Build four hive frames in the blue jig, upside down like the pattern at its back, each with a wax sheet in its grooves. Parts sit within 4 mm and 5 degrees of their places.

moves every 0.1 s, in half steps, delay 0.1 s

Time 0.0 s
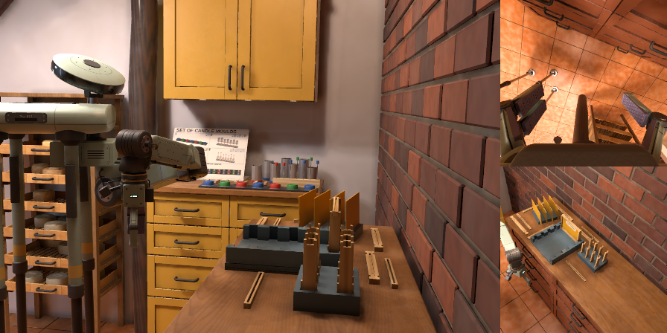C506 R426581573500600500517500401120e452542657

hold
E510504
E536514
E569527
E596538
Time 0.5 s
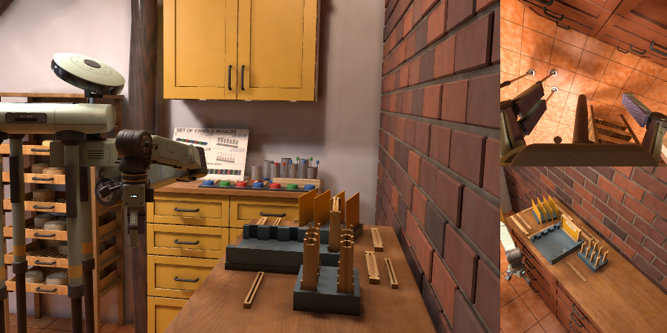C506 R426581573500600500517500401120e452542657

E606542
E595538
E566526
hold
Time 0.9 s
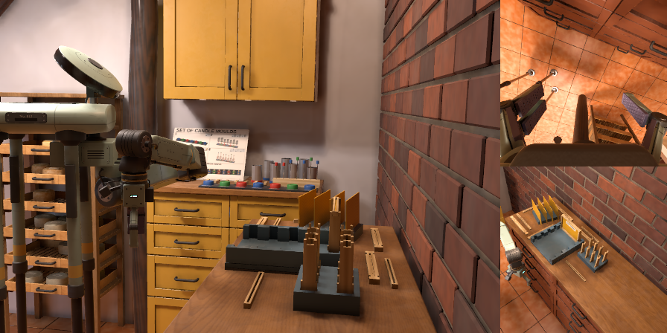C506 R426581573500600500517500401120e452542657

hold
hold
hold
hold
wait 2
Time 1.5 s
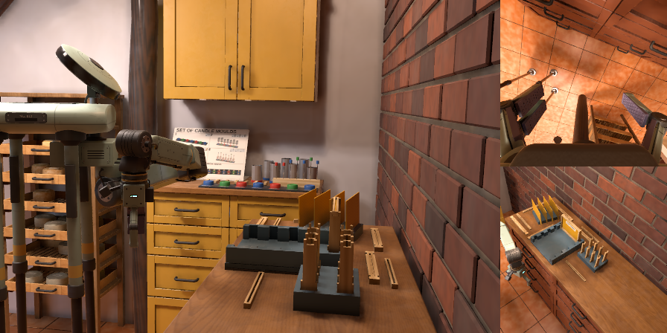C506 R426581573500600500517500401120e452542657

B501499499
B503495498
B505491495
B507486493
B510482491
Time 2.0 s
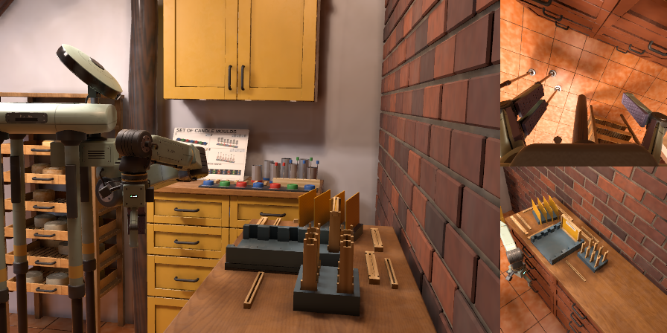C506 R426581570500600500516500401120e453542654

B513478489
B514475487
B516471485
B518468483
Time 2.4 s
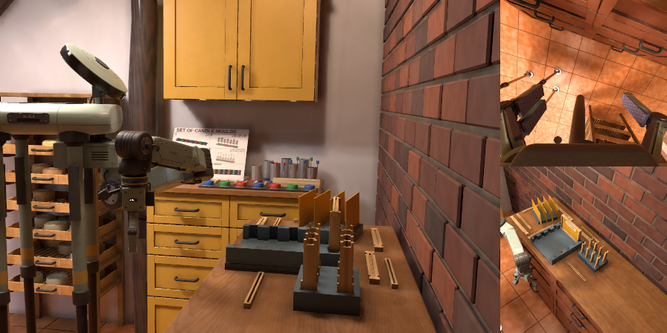C506 R429581559500600500513500401120e458542641

B520465482
B521462481
B522460480
B522458479
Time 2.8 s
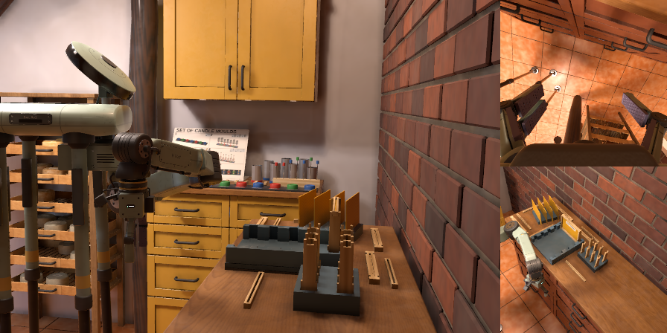C506 R432581540500600500508500400120e466542621

B523458478
B524457478
B524457478
B524457478
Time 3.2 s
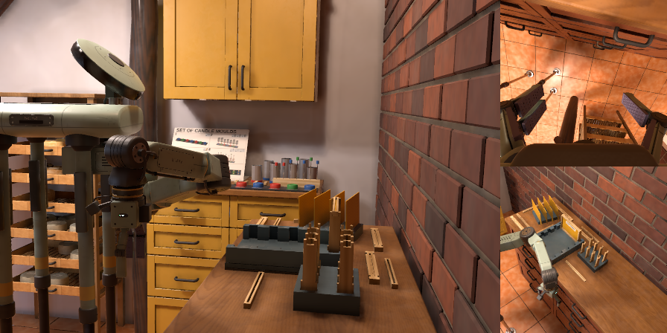C506 R435581516500600500501500400120e474542594

B524457478
B523457478
B522459479
B521461480
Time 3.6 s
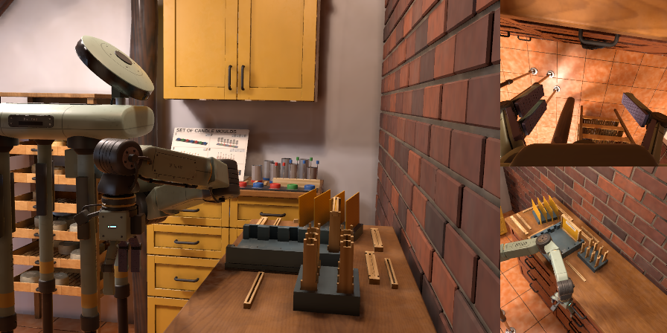C506 R436581492500600500494500400120e480542567

B520464481
B519466483
B517470485
B515472486
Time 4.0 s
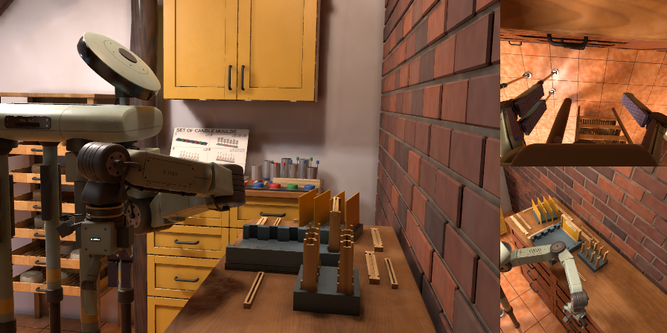C506 R435582471500600500488500401120e484542544

B513476488
B511480490
B509484491
B507489494
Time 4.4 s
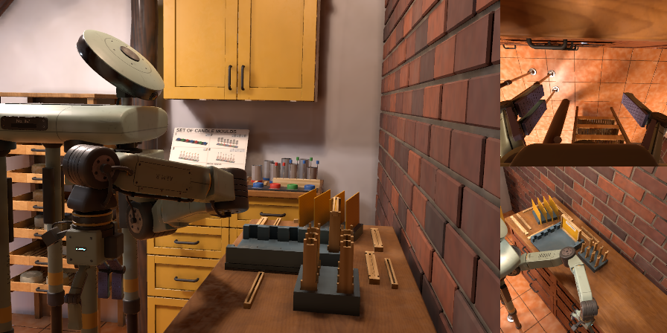C506 R434581457500600500485500401120e485542528

B504493496
hold
hold
hold
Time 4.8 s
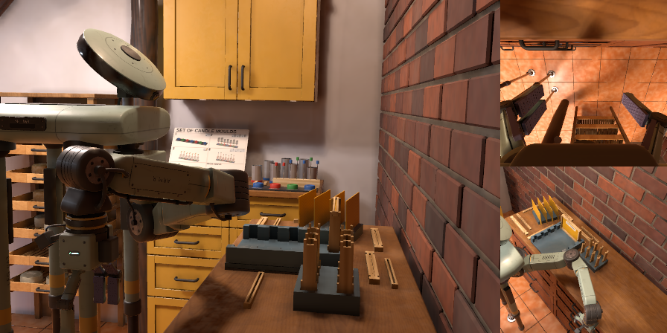C506 R434581452500600500483500401120e486542523

hold
hold
hold
hold
R501476502500500500460
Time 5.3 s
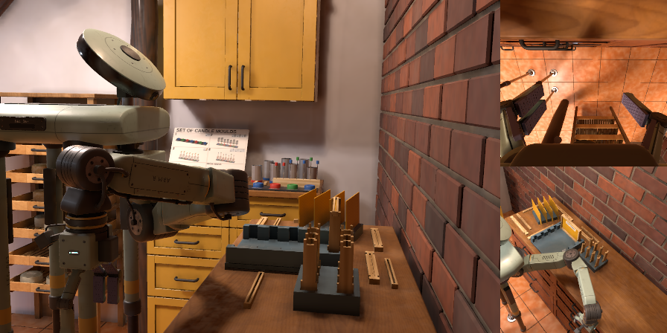C506 R433581453500600500483500401120e486542523

R503446503500500500460
R508414510500496500460
R513394519500494500460
R525388534500490500460
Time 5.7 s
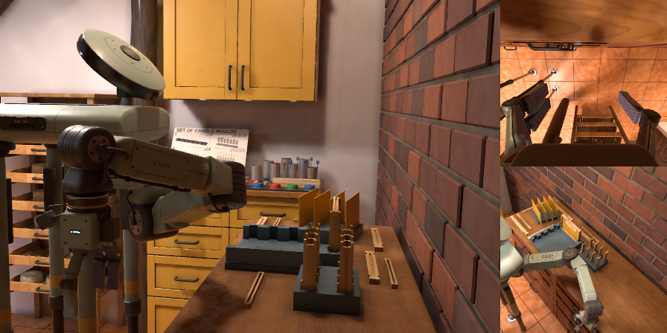C506 R434570454500600500484500401106e484536524

R539398550500484500460
R554410568500478500460
R562430580502474499461
R572452589502470499500
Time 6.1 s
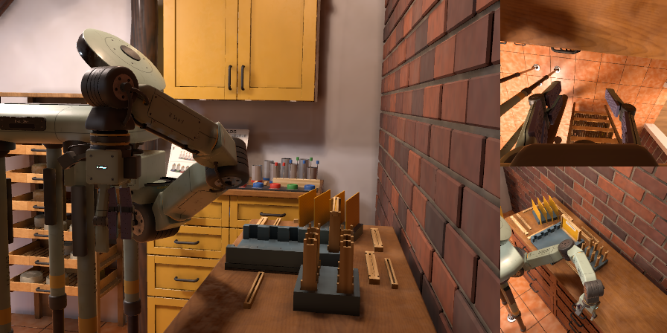C506 R442548464500600499496499400070e486525534

R579470593502468499500
R585484595502468499500
R584492593502468499500e554494604
R586496593503468501500e547496611
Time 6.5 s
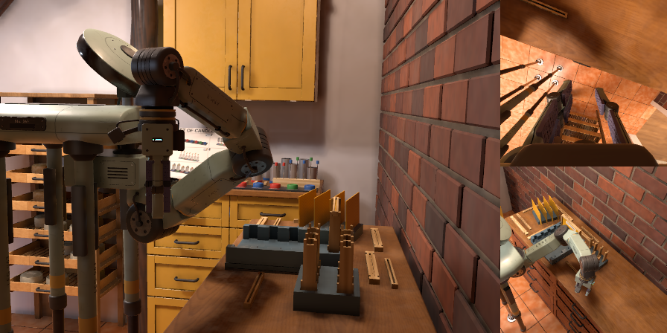C506 R459540484500600499519499402040e499521553

R590500591503470501500e539500611
R593502588502470499500e530502610
R593502584502470499500e519502608
R597502582503470501500e510502607
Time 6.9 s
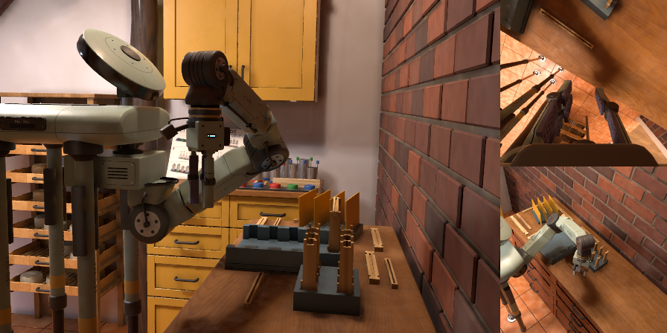C506 R478539504500600499541499409040e508521578

R600504579503470501500e502502601
R602504574502472499500e496500591
R603502570502472499500e490498580
R606502566502470499500e486498569
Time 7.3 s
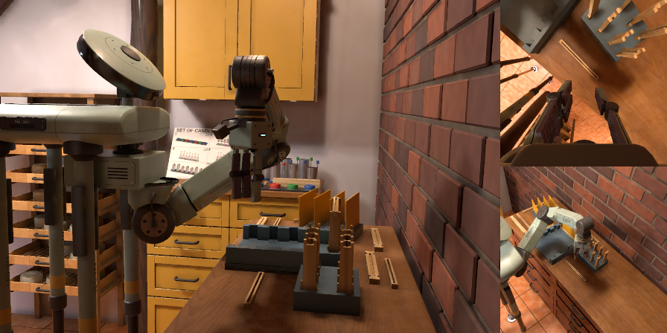C506 R500540521499600499561500420040e509522600

R609502563502470499500e485498554
R612500560502470499500e487496541
R613498556501472497500e488494527
R616500552501470497500e490494514
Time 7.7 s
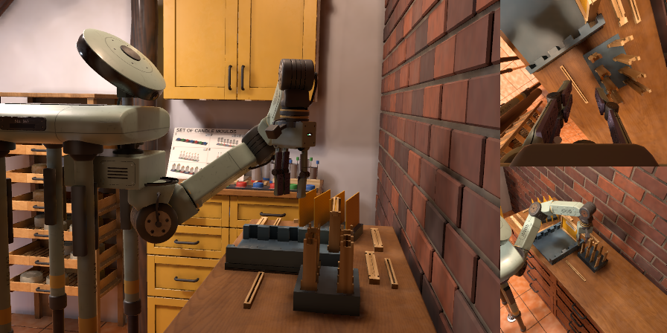C506 R524540535499600500577501436040e506521613

R614502547499470498500e496496499
R618504545499470498500e502500489
R618510545501468497500e510504480
R613526543501470497500e517514475
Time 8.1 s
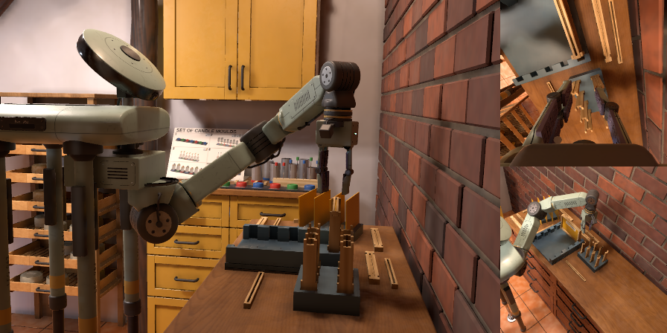C506 R550540547499600499589501455040e506521613

R608544541501472497500
R593570535501474497500
R574592529501478496500
R545600520501486496500
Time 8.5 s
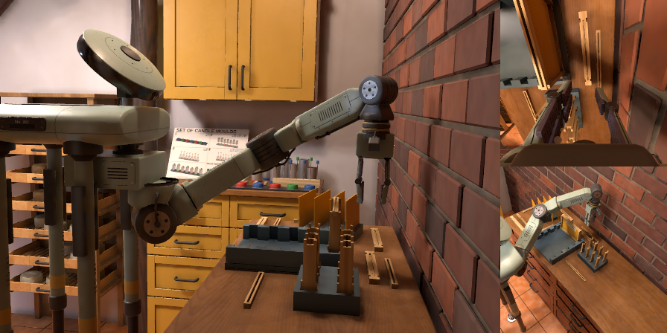C506 R572549556498600500597502476040e510526608

R521598512499492498500
R505576507499496498500
R499552503
R498524501
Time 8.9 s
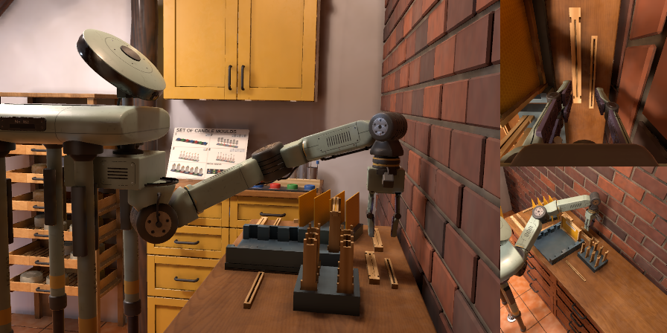C506 R578569559500600500599500483040e513535616

R499508498500500500500
hold
hold
R494516502
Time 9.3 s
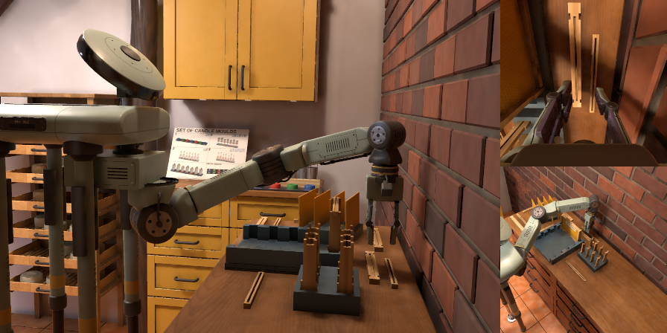C506 R578572559500600500599500483040e513537617

R488536502
R484556502
R482562502
R486556503
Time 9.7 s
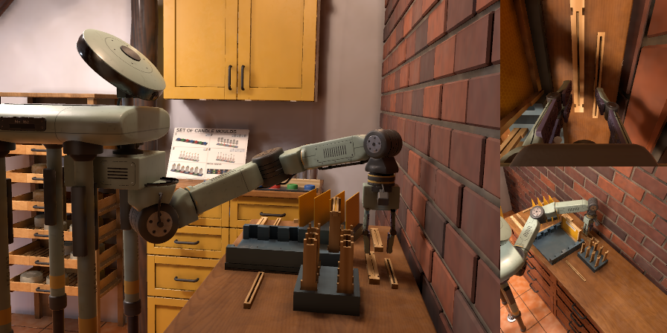C506 R576580560500600500599500483040e513540621

R492546501
R496530499
R498520501
R500510500
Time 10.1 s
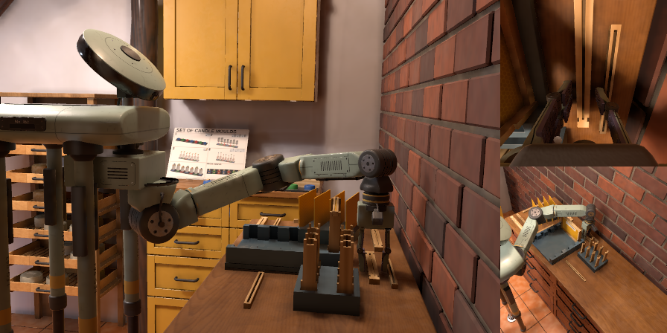C506 R574590560500600500599500483040e513544625

hold
hold
R500500500500500500460
hold
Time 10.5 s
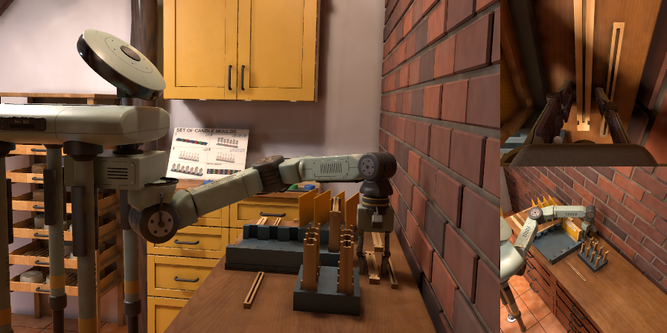C506 R574591560500600500599500483040e513545626

hold
hold
hold
hold
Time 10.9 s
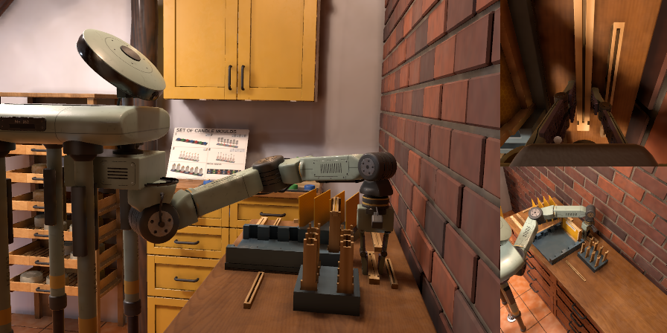C506 R574591560500600500599500483024e513545626

hold
hold
R500496500
R500480500
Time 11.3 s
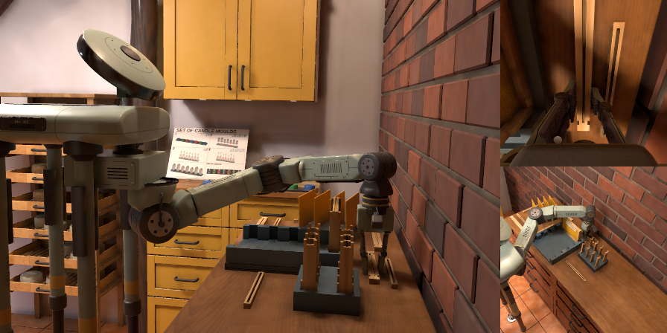C506 R574591560500600500599500483023e513545626

R500464500
R500454500
R500454500
R500470500
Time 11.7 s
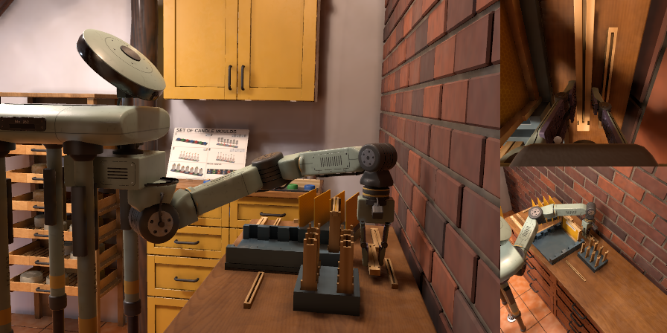C506 R574584560500600500599500483023e513542624

hold
R500500500
hold
R500496500
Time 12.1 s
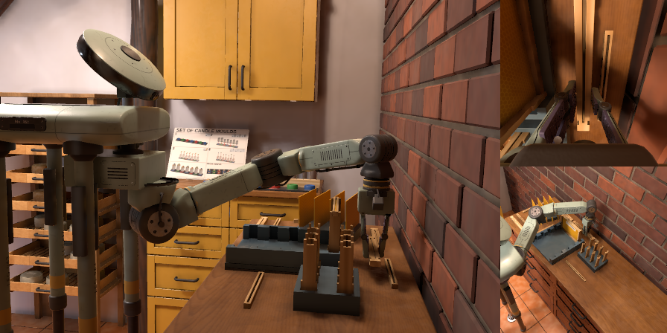C506 R574581560500600500599500483023e512540623

R497476503
R494452508
R486422514
R477398519
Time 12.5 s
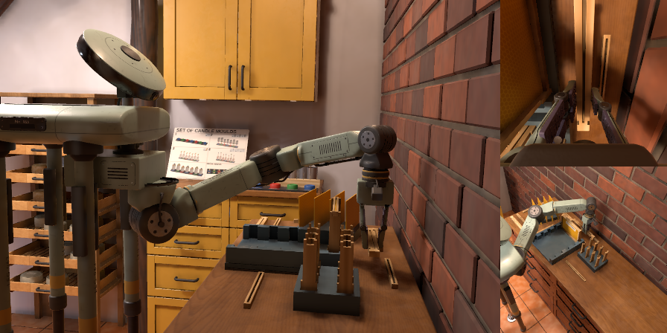C506 R573573561500600500599500483023e512537623

R460392525
R442402527
R419420529
R404448529
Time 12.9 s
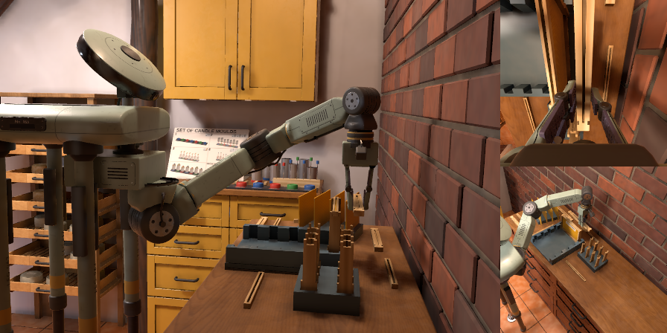C506 R562551567501600499599499483023e505527625

R399484531
R404522529
R426564526
R451592524
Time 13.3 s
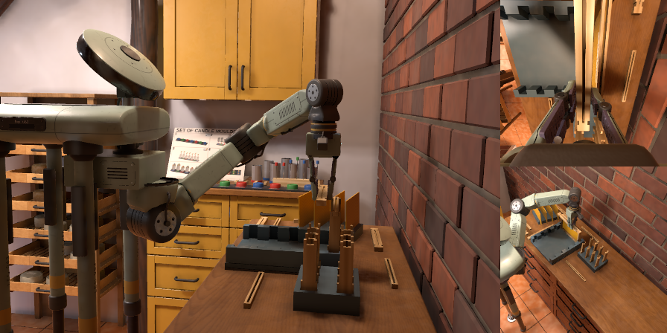C506 R541550573502600500599498483023e494524639

R478602516
R497596510e498538530
R504572505e500528519
R504548505
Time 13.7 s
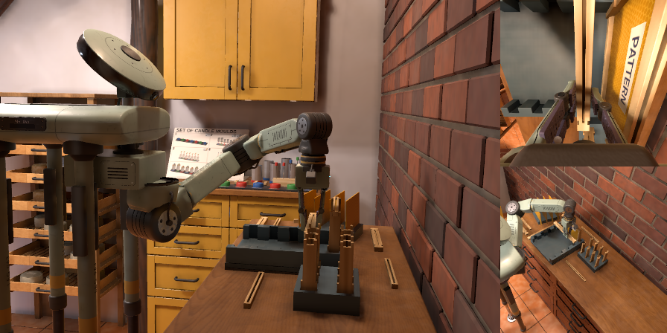C506 R537571576500600500599500483023e491532650

R503524503
hold
hold
hold
R500500500
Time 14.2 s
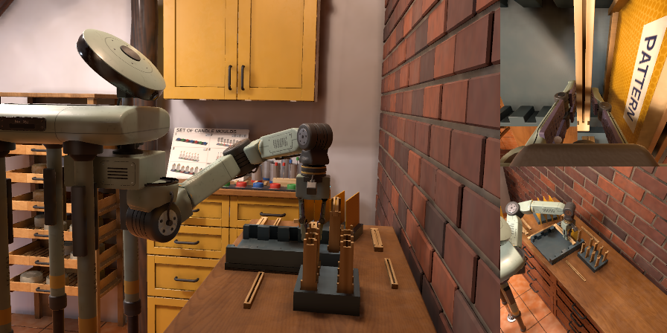C506 R538575577500600500599500483023e491536651

R500502500
R500506500
R500508500
R500508500
R500510500
